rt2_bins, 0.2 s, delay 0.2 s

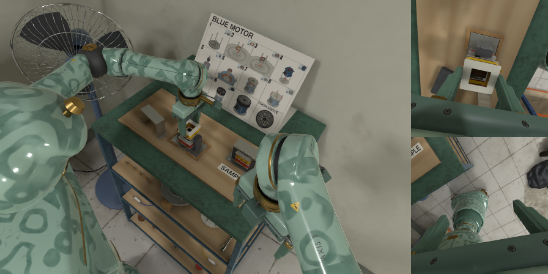R 399 -205 293, 0 0 -100, 0 -100 0, 110. L 514 212 102, -1 1 -100, -96 -29 0, 55. Camera 168 -316 823, 39 50 -77, 82 -57 5

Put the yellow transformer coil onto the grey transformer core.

0 128 128 128 128 128 128 0 128 128 126 128 128 128 150
